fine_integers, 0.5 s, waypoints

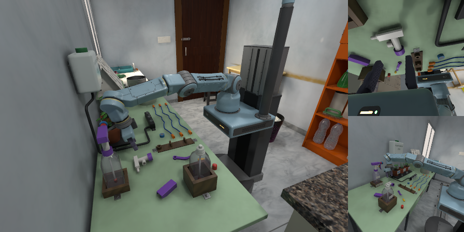R 702 212 107, -25 0 -97, 0 -100 0, 51. Camera 715 845 523, -28 -85 -45, -94 33 -4
70231,21175,10714,-31126,-46,3984,5109

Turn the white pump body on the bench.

67689,22764,4771,-31393,-102,-1253,5109
